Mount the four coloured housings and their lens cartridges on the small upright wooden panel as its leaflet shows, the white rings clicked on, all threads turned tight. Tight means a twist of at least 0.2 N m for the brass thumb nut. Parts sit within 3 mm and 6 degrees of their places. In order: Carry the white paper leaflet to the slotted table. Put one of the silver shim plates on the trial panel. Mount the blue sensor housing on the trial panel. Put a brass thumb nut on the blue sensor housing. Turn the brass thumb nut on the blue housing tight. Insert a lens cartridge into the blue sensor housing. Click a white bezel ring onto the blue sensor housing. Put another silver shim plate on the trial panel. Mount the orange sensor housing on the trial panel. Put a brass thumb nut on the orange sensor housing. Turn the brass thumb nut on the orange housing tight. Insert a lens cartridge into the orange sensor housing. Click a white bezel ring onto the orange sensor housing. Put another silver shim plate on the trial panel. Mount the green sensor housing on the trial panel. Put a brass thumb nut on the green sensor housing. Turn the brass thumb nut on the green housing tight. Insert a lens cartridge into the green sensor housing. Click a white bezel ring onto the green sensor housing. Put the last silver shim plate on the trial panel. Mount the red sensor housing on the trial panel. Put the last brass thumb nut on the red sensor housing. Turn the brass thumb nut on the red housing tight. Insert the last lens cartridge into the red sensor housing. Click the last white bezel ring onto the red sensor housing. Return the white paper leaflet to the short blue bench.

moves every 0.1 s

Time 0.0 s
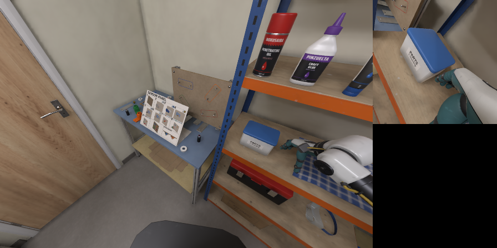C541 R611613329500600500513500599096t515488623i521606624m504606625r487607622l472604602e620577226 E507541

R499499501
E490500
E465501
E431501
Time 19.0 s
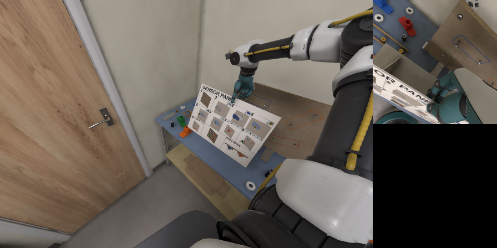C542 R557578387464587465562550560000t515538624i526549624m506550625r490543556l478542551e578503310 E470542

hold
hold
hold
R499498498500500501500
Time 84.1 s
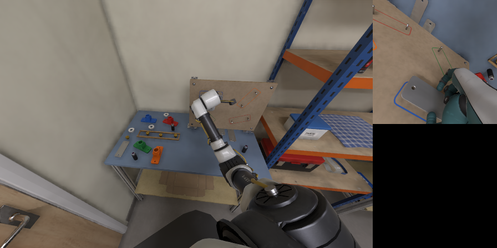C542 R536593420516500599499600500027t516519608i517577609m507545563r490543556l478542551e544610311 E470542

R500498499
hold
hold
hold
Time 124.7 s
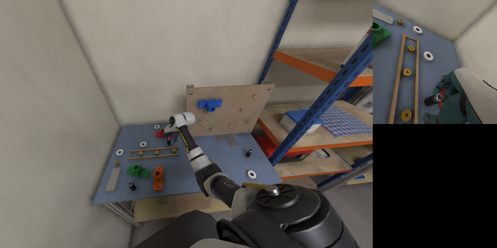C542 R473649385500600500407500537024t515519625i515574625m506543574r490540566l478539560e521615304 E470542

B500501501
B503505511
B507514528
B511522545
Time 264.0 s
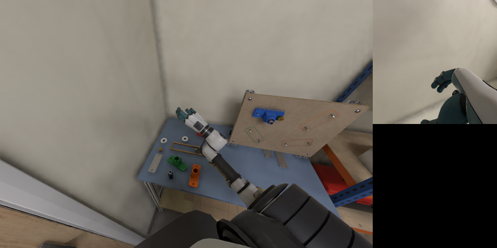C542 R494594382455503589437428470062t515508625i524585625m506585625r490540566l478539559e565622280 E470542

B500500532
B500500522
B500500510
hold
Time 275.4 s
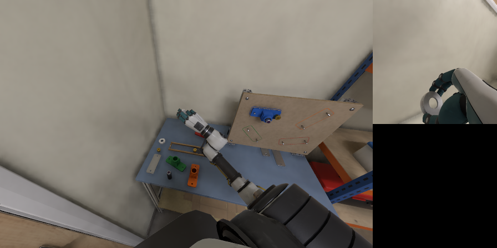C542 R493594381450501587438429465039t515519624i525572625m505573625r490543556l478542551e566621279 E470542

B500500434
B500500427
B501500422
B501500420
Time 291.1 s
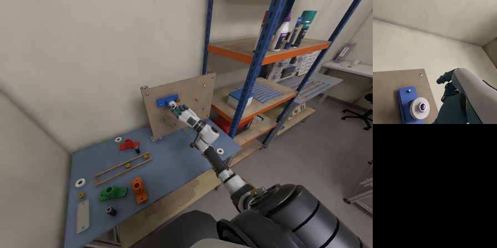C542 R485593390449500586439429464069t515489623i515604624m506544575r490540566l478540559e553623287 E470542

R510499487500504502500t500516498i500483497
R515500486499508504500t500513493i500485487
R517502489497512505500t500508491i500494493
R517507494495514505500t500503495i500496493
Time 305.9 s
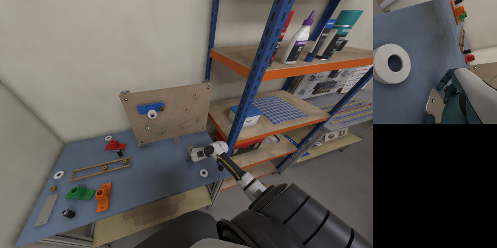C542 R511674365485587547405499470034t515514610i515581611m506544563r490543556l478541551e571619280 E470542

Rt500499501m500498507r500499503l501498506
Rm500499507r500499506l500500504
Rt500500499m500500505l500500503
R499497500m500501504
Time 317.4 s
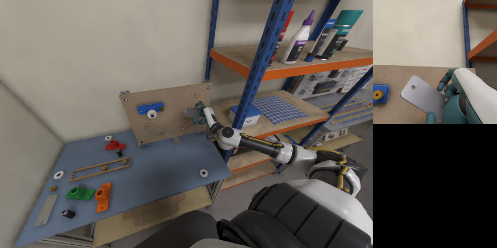C542 R508594384428533561516422561028t516518608i516576608m506545563r490543556l478542551e601578294 E470542

R506494501494510517500
R504495501494510517500
R503496500495509518500
R503497500495509518500
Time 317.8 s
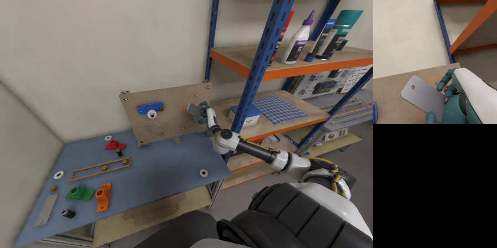C542 R510592385429521567541435563028t516518608i516576608m506545563r490543556l478542551e599586291 E470542

R503498500495508518500t500517493i503483495
R502498500494508518500
R502498500494508518500
R502498500494508518500
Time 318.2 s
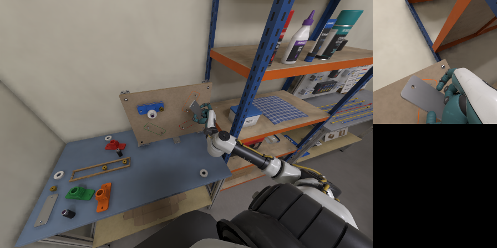C542 R512591385433511573560450562027t516520607i517578609m506545563r490543556l478542551e594596288 E470542

R502499500494508518500
R501498500494508518500t500514494i502481492
R501499500494508518500
R501499500493508518500
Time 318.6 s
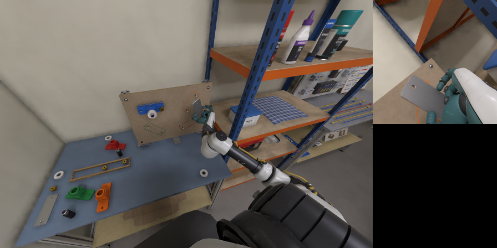C542 R513591386441500580578475558027t516520607i517578609m506545563r490543556l478542551e587605286 E470542

R500500500493508518500
R500500499493507517500
R499500499496505511500
hold
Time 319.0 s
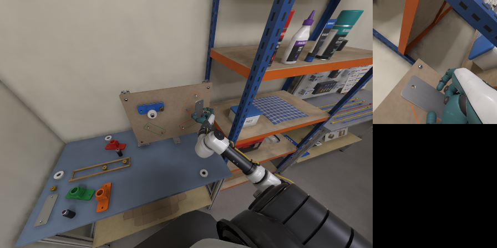C542 R514591386448496585585494552027t516520607i517578609m506545563r490543556l478542551e580610286 E470542

hold
hold
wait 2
R498499500
hold
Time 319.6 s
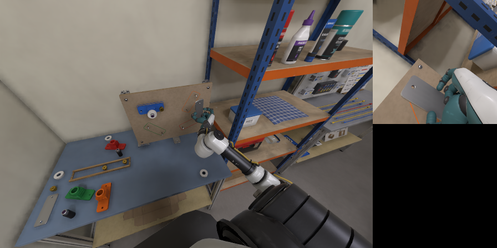C542 R514592386448496585585494552027t516520607i517578609m506545563r490543556l478542551e580611286 E470542

hold
hold
R499499499497503507500
R499500499494506514500
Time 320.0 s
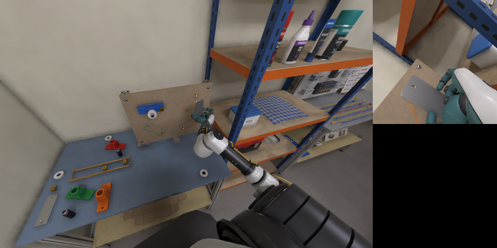C542 R514592386450495587587500550027t516520607i517578609m506545563r490543556l478542551e579612286 E470542

R498501499492507518500
R498502499492507518500
R498503499491508517500
R497503498491508517500
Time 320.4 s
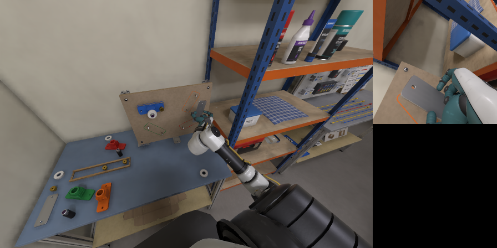C542 R514593386461495592588526539027t516520607i517578609m506545563r490543556l478542551e571616287 E470542

R496504498490508517500
R495504499490507516500
R493504507492506512500
R491502515494504509500
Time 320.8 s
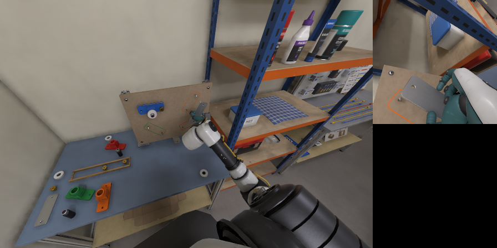C542 R513596388470499595584547527027t516520607i517578609m506545563r490543556l478542551e563618291 E470542

R493501513
R496499506
hold
hold
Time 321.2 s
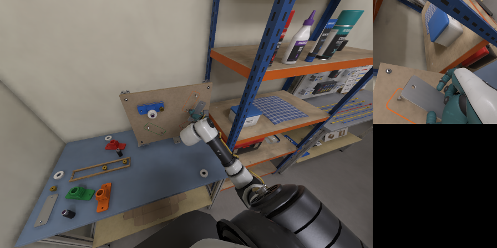C542 R512596390471500596583550525027t516520607i517578609m506545563r490543556l478542551e559619293 E470542

hold
hold
R495498512501501500500
R490498526502502500500
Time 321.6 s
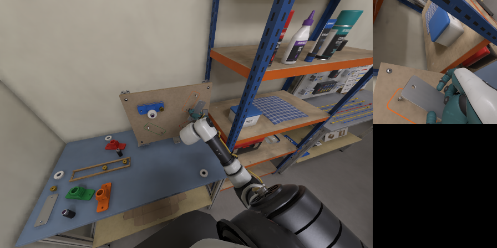C542 R511596393471499596583550525027t516520607i517578609m506545563r490543556l478542551e557619294 E470542

R487498535502502500500
R487498533502502500500
R491497521
hold
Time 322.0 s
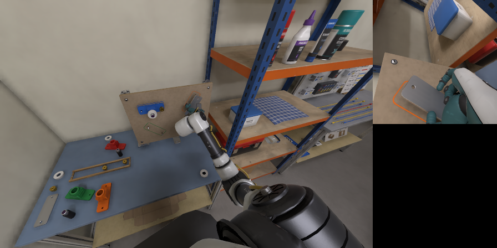C542 R507596404474497596583549524027t516520607i517578609m506545563r490543556l478542551e547619298 E470542

hold
hold
hold
hold
hold
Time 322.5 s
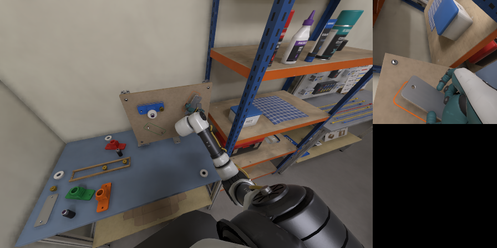C542 R507595404474497596583549524027t516520607i517578609m506545563r490543556l478542551e546619299 E470542

R499499500
R498499502501500501500
R498498503
R498498503
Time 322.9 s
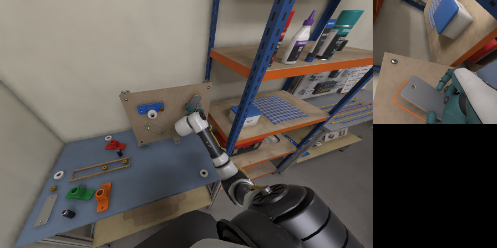C542 R507596405474496596583550525027t516520607i517578609m506545563r490543556l478542551e546619299 E470542

R498498502500499500500
R498498502t501514495
R499497502
R499498502
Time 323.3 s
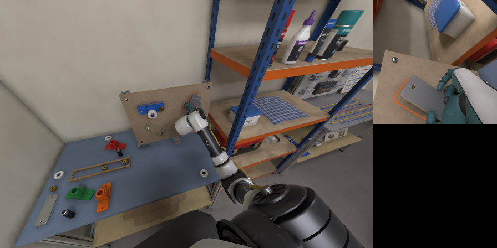C542 R506596406473496596583550525027t516519607i517578609m506545563r490543556l478542551e545618300 E470542

R498498502
R498498502
R498498501
R498498501
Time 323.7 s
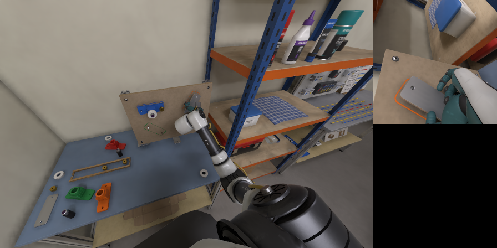C542 R506596408473496596583550525027t516519607i517578609m506545563r490543556l478542551e545618301 E470542

R498498501
hold
hold
hold
R499499499501501500500
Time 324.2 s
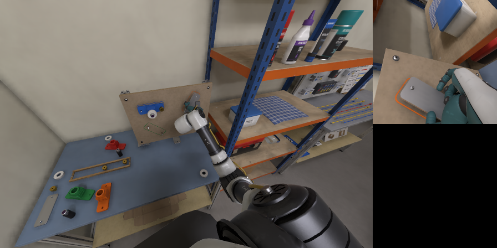C542 R506595408473496596583550525027t517519607i517578609m506545563r490543556l478542551e544618301 E470542

R499499499502502500500
R499500499502502501500
R499499499502501501500
hold
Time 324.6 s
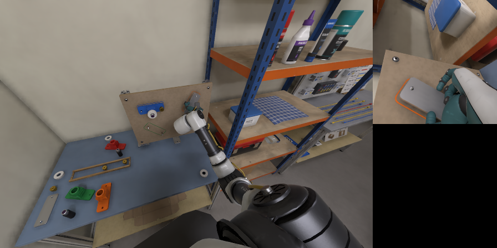C542 R506596408475494597583550525027t517519607i517578609m506545563r490543556l478542551e543618300 E470542

R500500499502501500500
R499499499
R499499499502501501500
R498498499
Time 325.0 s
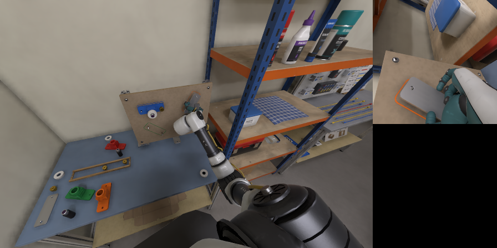C542 R506596408476492597583550525027t517519607i517577609m506545563r490543556l478542551e542619300 E470542

R498498498502501501500
hold
R498498498502501500500
hold
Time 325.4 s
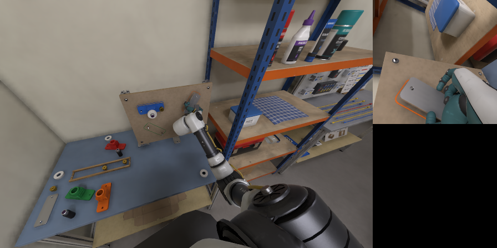C542 R506596408477489597583550525027t517519607i517577609m506545563r490543556l478542551e541619299 E470542

R498498499501501501500
R499498499501501501500
R499498499502501501500
hold
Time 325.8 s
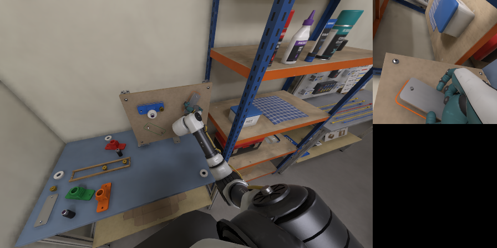C542 R506596408478488597583550525027t517519607i517577609m506545563r490543556l478542551e540620299 E470542

hold
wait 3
R499498499
R499498501
R498498503
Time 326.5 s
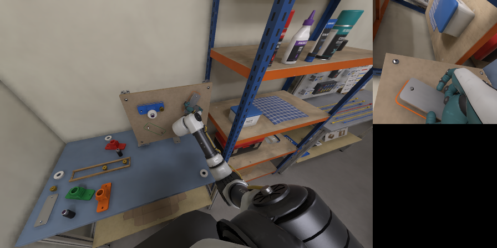C542 R506596409478487597583550525027t517519607i517577609m506545563r490543556l478542551e540620299 E470542

R498498505
R498498505
R498498504
R498498504
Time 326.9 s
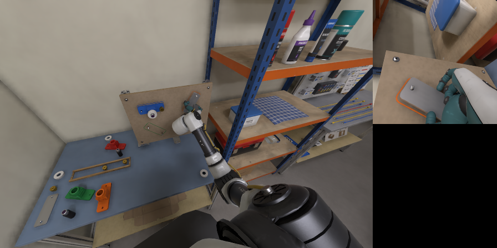C542 R505596411478487597583550525027t517519607i517577609m506545563r490543556l478542551e539619300 E470542

R497498504
R497498505
R498498504
R498498503
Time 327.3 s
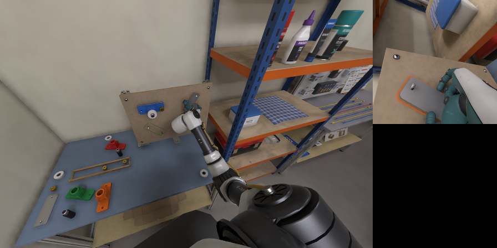C542 R505596413478487597583550525027t517519607i517577609m506545563r490543556l478542551e538618301 E470542

R499498499
hold
hold
hold
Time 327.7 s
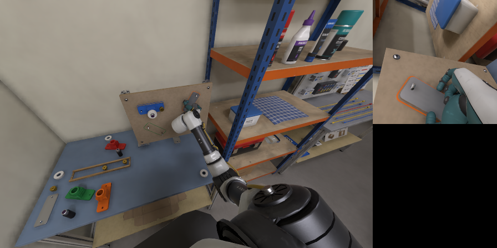C542 R505596413478487597583550525027t517519607i517577609m506545563r490543556l478542551e538618301 E470542

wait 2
Rt500512497i501486495
Rt500504499i500495499
R499498498t500499500i500501502
Rt500497502i500503506
Rt500496502i500504506
hold
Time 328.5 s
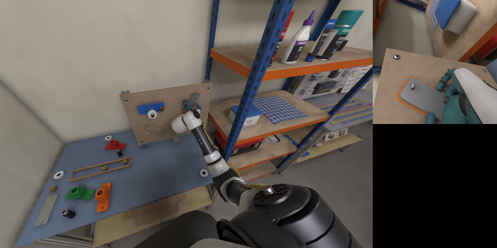C542 R505596413478487597583550525032t516516609i516580614m506545563r490543556l478542551e538618301 E470542

hold
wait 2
R500498499
hold
R501498496
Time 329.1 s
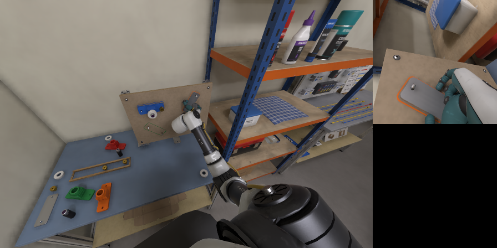C542 R505595412478487597583550525033t516514609i516581615m506545563r490543556l478542551e538618301 E470542

R502499492
R504499484t499498502i500500499m500500501r500499501l500500501
R506498476i499499497m500499505r500498504l501499504
R508498471i499500497m500498507r500499503l500499503
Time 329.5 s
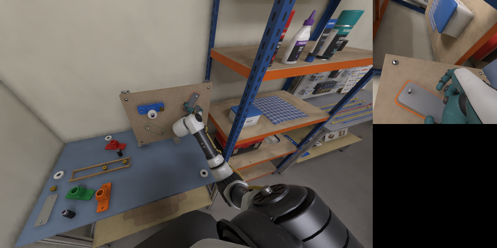C542 R507596406478487597583550525034t516513611i516580613m506544566r490542558l478541553e541620298 E470542

R508498470m500499507r500498506l501498505
R505498480m500500506r500500504l500500503
R502498491r500500504l500500503
Rm500500503r500500502l500500502
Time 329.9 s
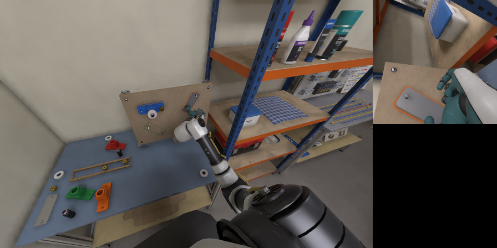C542 R509595400478487597583550525035t515512611i515581612m506543573r490541563l478540557e545622294 E470542

Rr500500502
hold
Rt500499501i500501502r500500501
Rt501495506i501507508m499501511
